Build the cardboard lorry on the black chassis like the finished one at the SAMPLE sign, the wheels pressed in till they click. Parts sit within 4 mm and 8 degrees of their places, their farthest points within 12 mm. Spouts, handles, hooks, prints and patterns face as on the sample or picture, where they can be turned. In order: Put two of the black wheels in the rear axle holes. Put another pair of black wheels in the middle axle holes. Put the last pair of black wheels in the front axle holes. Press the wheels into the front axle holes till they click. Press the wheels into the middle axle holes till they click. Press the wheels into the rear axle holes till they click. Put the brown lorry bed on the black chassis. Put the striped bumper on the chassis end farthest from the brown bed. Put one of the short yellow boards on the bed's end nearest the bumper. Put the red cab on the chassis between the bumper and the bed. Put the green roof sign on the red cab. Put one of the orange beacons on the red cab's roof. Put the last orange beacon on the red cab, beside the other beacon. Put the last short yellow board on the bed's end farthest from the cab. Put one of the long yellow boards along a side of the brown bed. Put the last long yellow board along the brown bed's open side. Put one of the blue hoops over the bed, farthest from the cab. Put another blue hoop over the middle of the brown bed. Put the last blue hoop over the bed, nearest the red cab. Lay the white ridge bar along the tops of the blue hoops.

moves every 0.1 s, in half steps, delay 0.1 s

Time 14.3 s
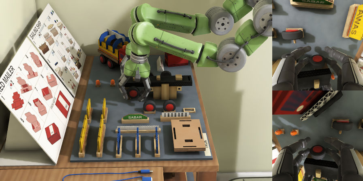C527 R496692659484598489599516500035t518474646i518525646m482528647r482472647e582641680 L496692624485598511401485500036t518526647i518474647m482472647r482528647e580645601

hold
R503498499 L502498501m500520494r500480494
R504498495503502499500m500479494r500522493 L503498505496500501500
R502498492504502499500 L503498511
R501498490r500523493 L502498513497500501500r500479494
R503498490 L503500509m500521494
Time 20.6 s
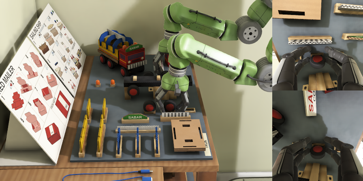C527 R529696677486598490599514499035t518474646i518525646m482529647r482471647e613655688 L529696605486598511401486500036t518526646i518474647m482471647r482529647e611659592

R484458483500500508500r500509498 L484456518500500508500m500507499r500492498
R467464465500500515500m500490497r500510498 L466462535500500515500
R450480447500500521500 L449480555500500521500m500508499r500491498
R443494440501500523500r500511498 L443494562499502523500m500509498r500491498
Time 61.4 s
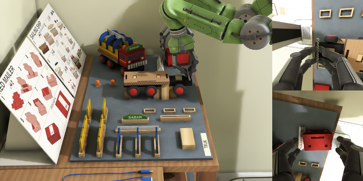C527 R543681717500600500598500519106t518439646i518561646m482561646r482440646e612644695 L547678641523597500403523501000t518507646i518492646m482492646r482508646e601627606

L498500499
Re498502499 L498500499501500503500e500494500
L503500499501500511500e517502493
L507500498500500519500
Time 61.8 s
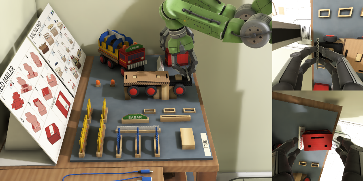C527 R543681717500600500598500519106t518439646i518561646m482561646r482440646e612644695 L547678641520598500402520501000t518507646i518492646m482492646r482508646e602626605

L511502497499500523500e542522486
L513504498499500523500e543522484
L509502499500500515500e526514489
Le508504496
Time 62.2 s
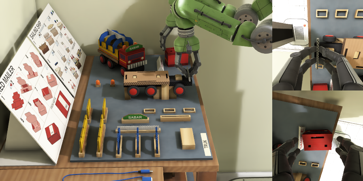C527 R543681717500600500598500519106t518439646i518561646m482561646r482440646e612644695 L548679641506600500400506501000t518507646i518492646m482492646r482508646e609630603

hold
hold
L504502499500500506500
L506502500501500511500
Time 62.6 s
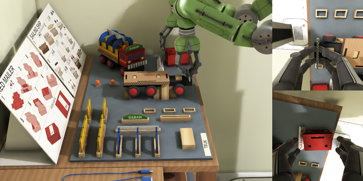C527 R543681717500600500598500519106t518439646i518561646m482561646r482440646e612644695 L548679641504600500400504500000t518507646i518492646m482492646r482508646e611631602

L507504498500500513500t500486493i500522487
L504504499501500511500
L503508499500500506500
L503510499
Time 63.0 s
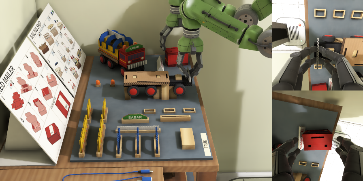C527 R543681717500600500598500519106t518439646i518561646m482561646r482440646e612644695 L549680641497600500400497500000t518507646i518492646m482492646r482508646e614633601

hold
L503502499
hold
hold
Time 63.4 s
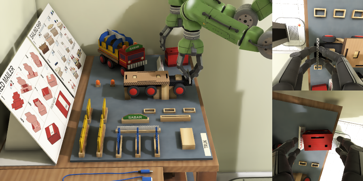C527 R543681717500600500598500519106t518439646i518561646m482561646r482440646e612644695 L549681641497600500400497500000t518508646i518492646m482492646r482508646e615634601

Lt500490495i500517492m500516492r500484492
Lt500496499i500506498m500506498r500494498
Lt500501500i500499500m500499500r500501500
Lt500501500i500499500m500499500r500501500
Lt500502499i500499499m500498499r500502499
Lt500502500i500498500m500498500r500502500
Lt500506500i500494500m500494500r500506500
Lt500506500i500493500m500494500r500506500
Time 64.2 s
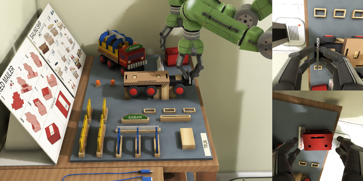C527 R543681717500600500598500519106t518439646i518561646m482561646r482440646e612644695 L549681641497600500400497500006t518511646i518489646m482489646r482511646e615634601

Li500495500m500495500r500505500
Lt500502500
hold
hold
L501486498
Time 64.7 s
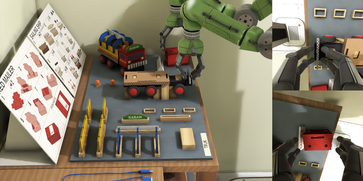C527 R543681717500600500598500519106t518439646i518561646m482561646r482440646e612644695 L549681641497600500400497500017t518516646i518484646m482484646r482516646e615634601

L499470497
L488460492
L473458485501500503500
L448474473501500504500
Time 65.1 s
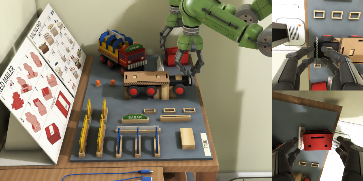C527 R543681717500600500598500519106t518439646i518561646m482561646r482440646e612644695 L547675640496600500400496501017t518516646i518484646m482483646r482517646e613631601

L426494460500500506500
L414506454500500508500
L409508451500500508500
L407508450500500508500
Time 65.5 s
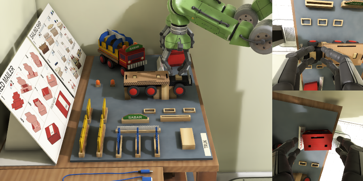C527 R543681717500600500598500519106t518439646i518561646m482561646r482440646e612644695 L533673633493600501400493500017t518516646i518484646m482483646r482517646e606630602

L406508452499500510500
L406510452499500510500
L409510451499500510500
L409508451501500511500
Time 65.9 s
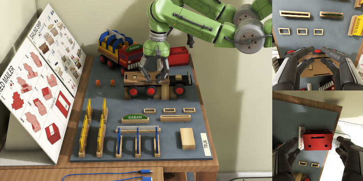C527 R543681717500600500598500519106t518439646i518561646m482561646r482440646e612644695 L512676623488599500401488501017t518516646i518484646m482483646r482517646e592629602

L407508450501500511500
L407508450499500510500
L407510450499500510500
L410510453501500511500
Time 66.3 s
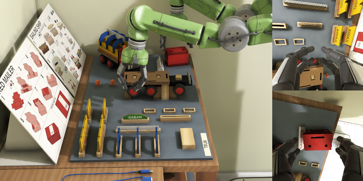C527 R543681717500600500598500519106t518439646i518561646m482561646r482440646e612644695 L489678611482598500402482501017t518516646i518484646m482483646r482517646e574624599

L415512457501500511500
L435526467
L458542479500500506500
L482552490
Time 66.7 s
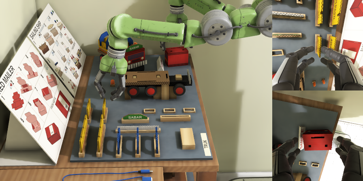C527 R543681717500600500598500519106t518439646i518561646m482561646r482440646e612644695 L472683603478597500403478501017t518516646i518484646m482483646r482517646e563618596

L497552497
L502544501
L504532501
L504516501
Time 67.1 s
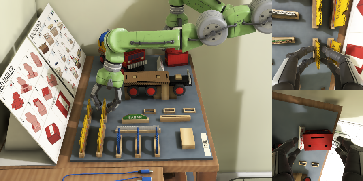C527 R543681717500600500598500519106t518439646i518561646m482561646r482440646e612644695 L470693602476597500403476501017t518516646i518484646m482483646r482517646e562619596

L504506499
hold
L503498499
Lt500498500i500502500m500502500r500498500
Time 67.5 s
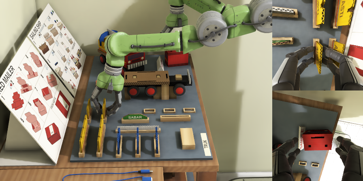C527 R543681717500600500598500519106t518439646i518561646m482561646r482440646e612644695 L470695602476597500403476501017t518516646i518484646m482484646r482516646e562620596

Lt500496500i500504500m500504500r500496500
Lr500496500
Lt500496500i500504500m500504500r500496500
Lt500496500i500504500m500504500r500495500
Lt500496500i500504500m500504500
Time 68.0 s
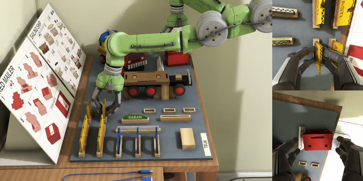C527 R543681717500600500598500519106t518439646i518561646m482561646r482440646e612644695 L470695602476597500403476501007t518511646i518488646m482488646r482512646e562620596

Lt500496500i500504500m500504500r500495500
Lt500498500i500502500m500504500r500495500
Lt500498499i500504499m500503499r500496499
Lt500492496i500512494m500512494r500489494
Lt500487493i500520489m500520489r500481489
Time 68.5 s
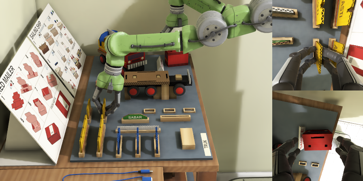C527 R543681717500600500598500519106t518439646i518561646m482561646r482440646e612644695 L470695602476597500403476501003t518509647i518490647m482490647r482509647e562620596

Lt500485493i500522488m500522488r500478488
Lt500486493r500479489
hold
hold
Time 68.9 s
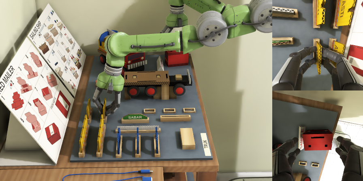C527 R543681717500600500598500519106t518439646i518561646m482561646r482440646e612644695 L471695602476597500403476501000t518507646i518492646m482492646r482507646e562620596

L503484499
L502468501
L509452505
L521440513
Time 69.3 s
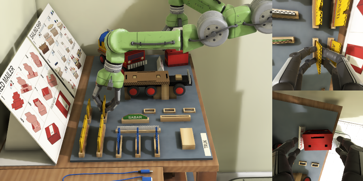C527 R543681717500600500598500519106t518439646i518561646m482561646r482440646e612644695 L471691603476597500403476501000t518507646i518492646m482492646r482507646e562619596

L546446527
L567456542499500502500
L581466550
L588468555499498502500
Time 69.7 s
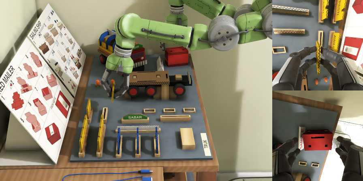C527 R543681717500600500598500519106t518439646i518561646m482561646r482440646e612644695 L481680609474597500403474501000t518507646i518492646m482492646r482507646e572624598

L589470557
L589472557500500500500
L587472556500500500500
L587472556502500501500
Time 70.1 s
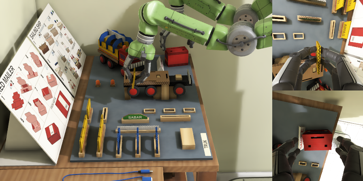C527 R543681717500600500598500519106t518439646i518561646m482561646r482440646e612644695 L499673621472596500404472500000t518507646i518492646m482492646r482507646e588631601

L587470556502500501500
L587470556500500500500
L586476554500500500500
L579486550500500500500
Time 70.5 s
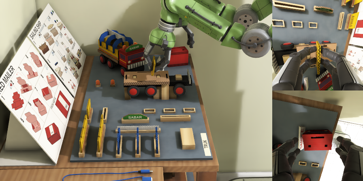C527 R543681717500600500598500519106t518439646i518561646m482561646r482440646e612644695 L520666635470595500405470500000t518507646i518492646m482492646r482507646e604634603

Re498502499 L561508538e540496498
L542532526
L523540513
L509534505
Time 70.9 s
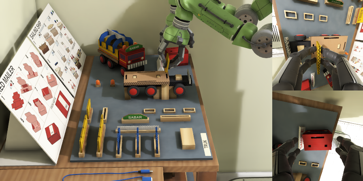C527 R543681717500600500598500519106t518439646i518561646m482561646r482440646e612645695 L529670641470595500405470500000t518507646i518492646m482492646r482507646e610634603

L504516499
L503504499
hold
hold
hold
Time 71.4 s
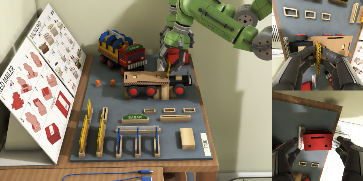C527 R543681717500600500598500519106t518439646i518561646m482561646r482440646e612645695 L529673641470595500405470500000t518507646i518492646m482492646r482507646e611636603

L503502497501500504500
L503504497500498508500
L503504499
L503502499499500502500
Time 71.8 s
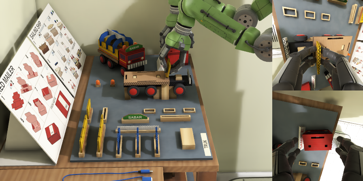C527 R543681717500600500598500519106t518439646i518561646m482561646r482440646e612645695 L529674641467594499406467499000t518507646i518492646m482492646r482507646e613637602

L504502499
L506502500
L507500498
L505500497
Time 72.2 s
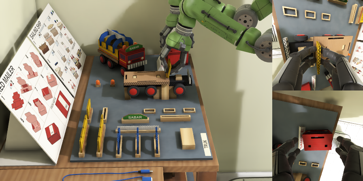C527 R543681717500600500598500519106t518439646i518561646m482561646r482440646e612645695 L530674641467594499406467500000t518507646i518492646m482492646r482507646e613637602

L501500498500500492500
L496500499500500481500
L492500500501500477500
L490502499501500477500
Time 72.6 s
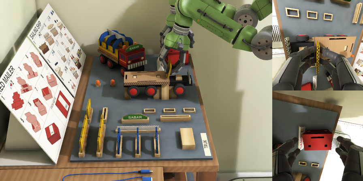C527 R543681717500600500598500519106t518439646i518561646m482561646r482440646e612645695 L529675641477597499403477500000t518507645i518492646m482492646r482507646e608634604

L496502499500500485500
hold
hold
R503506497 L501500498499500496500e486506504
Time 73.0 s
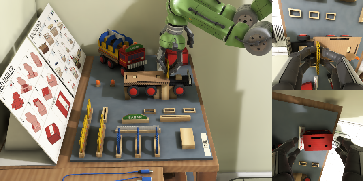C527 R543681717500600500598500519106t518439646i518561646m482561646r482440646e612645695 L529675641484599499401484500000t518507645i518492646m482492646r482507646e604633605

R503516497502498501500 L497502497501500490500e477498507
R503528499 L496504499502500488500
R500532500 L496506499501500490500
R501530498e503512499 L499510497500500494500
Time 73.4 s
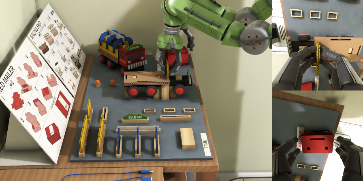C527 R543686717500600500598500520106t518439646i518561646m482561646r482439646e613649695 L528676641491600500400491500000t518507645i518491646m482492646r482507646e600631606

R503520499e503506499 L501512498
R503510499e503502499
hold
hold
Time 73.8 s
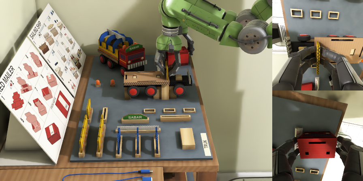C527 R543690717500600500598500520106t518439646i518561646m482561646r482439646e613650695 L528677641493600500400493500000t518507645i518491646m482492646r482507646e599632607

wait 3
R501498498
hold
hold
Rt500506500i500494500m500494500r500506500 Lt500494497i500511495m500511495r500490495
Rt500512500i500488500m500488500r500512500 L503502499t500501500i500501500m500501500r500499500
Rt500512500i500487500m500487500r500513500 L503500499i500499500m500499500r500501500
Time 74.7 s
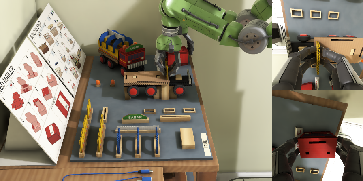C527 R543689717500600500598500520099t518443646i518558646m482558646r482442646e613650695 L528677641493600500400493500000t518507645i518491646m482491646r482507646e599632607

Ri500494500m500494500r500506500 Lt500501500i500499500m500499500r500501500
Rt500496501i500495501m500495501r500505501 Lt500502500i500498500m500498500r500502500
Rt500502501i500486501m500487501r500513501 Lt500503500i500498500m500498500r500502500
Rt500509501i500478500m500479500r500521500 Lt500506500i500494500m500494500r500507500
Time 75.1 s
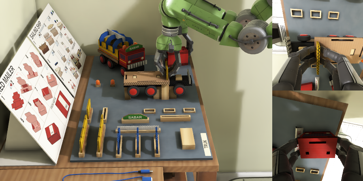C527 R543689717500600500598500520090t518446647i518552646m482552647r482448646e613650695 L528677641493600500400493500005t518510646i518489646m482489646r482510646e600632607

Rt500512500i500478499m500478499r500524499 Lt500506500i500495500
Rr500525499 Lt500504500
Lt500502501r500503501
R501496498 L501496498t500501501
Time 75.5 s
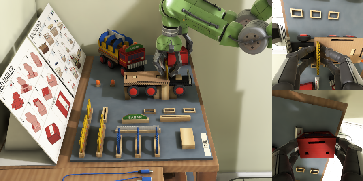C527 R543689717500600500598500520085t518448647i518549647m482549647r482448647e613650695 L528677641493600500400493500016t518516646i518484646m482484646r482516646e600632607

R501486498 L501484498
R503470497 L501468496
R503452497500502500500 L499448491500494500500
R502440492500506500500 L495436484500486500500
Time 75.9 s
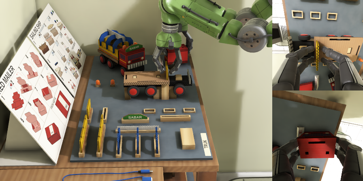C527 R543684716500600500598500520085t518448647i518549647m482549647r482448647e613646695 L527671640492600500400492498017t518517647i518484646m482483646r482517647e599629607

R501444475500516500500 L486446472501474498500
R500456458500524500500 L480466462503466499500
R499470449500532500500 L478490457503464499500
R498480445500536500500 L476504457501462498500
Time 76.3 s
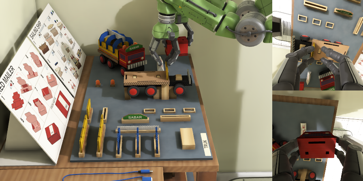C527 R543674709499600501600500503085t518448647i518549647m482549647r482448647e613639693 L523663633493600499403493476017t518517647i518484646m482483646r482517647e595625605

R499488443498536499500 L476514457501462498500
R498488445498536499500 L476518457500462500500
R500488446500536500500 L477522459500462500500
R501488444500538500500 L477522459502462501500
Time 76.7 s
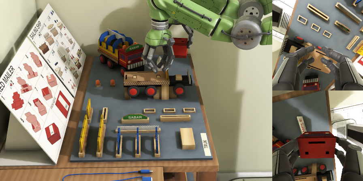C527 R542672699500600501598500479085t518448647i518549647m482549647r482448647e614635691 L518666625495600498412495452017t518517647i518484646m482483646r482517647e592626604

R500488446498538499500 L478522457502462501500
R498488445498536499500 L478522457502462501500
R498488445500536500500 L477524459501464498500
R500488446500536500500 L477522459501464498500
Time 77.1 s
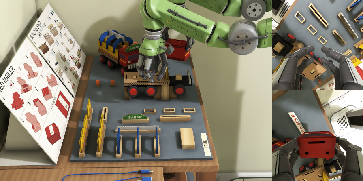C527 R541669685500600501586500450085t518448647i518549647m482549647r482448647e614630689 L512673615497600498432497427017t518517647i518484646m482483646r482517647e587630600

R500488446499536502500 L478522457500462500500
R498488445497538501500 L478522457502462501500
R501488444498538499500e487492488 L477520459502462501500e488504490
R500486446500536500500e483494486 L477520459500462500500e479500485
